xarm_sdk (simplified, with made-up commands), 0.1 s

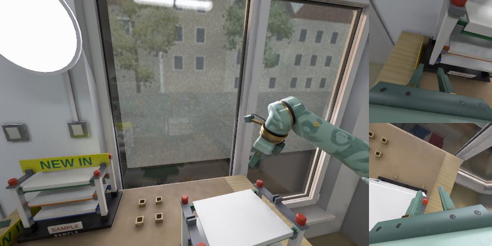R 541 -351 348, 42 0 -91, 54 -81 25, 40. L 603 537 160, 76 -1 -65, -2 -100 0, 35. Base. Head -10 15. Camera 147 -17 607, 95 -17 -26, -18 -98 0
right.set_servo_cartesian([540.7, -351.2, 348.0, 164.5, -19.8, 39.0])
right.set_gripper_position(309)
left.set_servo_cartesian([603.4, 537.3, 160.1, -179.8, -49.1, -1.3])
left.set_gripper_position(269)
base.move(0.0, 0.0, 0.0)
head.move(-10.3, 15.0)

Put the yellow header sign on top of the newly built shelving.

right.set_servo_cartesian([540.8, -351.4, 348.1, 164.5, -19.8, 39.0])
left.set_servo_cartesian([610.7, 565.7, 137.4, -180.1, -49.8, 0.1])
base.move(-0.1, 0.1, 0.0)
head.move(-10.5, 15.0)
